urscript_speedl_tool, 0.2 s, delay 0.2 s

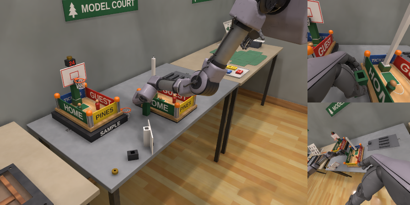R 557 344 1328, -28 48 -83, -75 43 51, 96, tips 15 -12 123, 26 105 124, 5 106 125, -16 106 122, -40 102 103. L -39 661 1194, 35 76 54, 84 0 -55, 44, tips 15 -17 124, 23 -76 125, 5 -76 125, -11 -40 66, -27 -38 59. Base. Camera 753, 0 49 87, 100 -1 0

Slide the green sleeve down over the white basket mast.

speedl(in_tool([0.000, 0.000, 0.000, 0.00, 0.00, 0.00]), a=5) # right
rq_move(0) # right
set_thumb([0.000, 0.000, 0.000]) # right
set_index([0.000, 0.000, 0.000]) # right
set_middle([0.000, 0.000, 0.000]) # right
set_ring([0.000, 0.000, 0.000]) # right
set_little([0.000, 0.000, 0.000]) # right
speedl(in_tool([-0.003, -0.002, 0.005, 0.00, 0.00, 0.00]), a=5) # left
rq_move(150) # left
set_thumb([-0.002, 0.005, 0.002]) # left
set_index([-0.001, 0.006, 0.000]) # left
set_middle([0.000, 0.007, 0.000]) # left
set_ring([0.000, 0.000, 0.000]) # left
set_little([0.000, 0.000, 0.000]) # left
set_base([0.000, 0.000, 0.00])
